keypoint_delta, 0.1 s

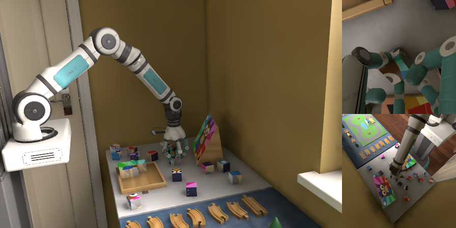R -13 590 1389, 0 100 0, 83 0 55, 36, tips 0 -31 147, 26 -8 108, 13 20 147, -13 19 147, -25 -8 108. Base. Camera 631, -2 27 96, 100 6 0

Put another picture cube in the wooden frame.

R500477499511500509487501493t500514494i500500500m498489495r502490496l500500500 B500500500
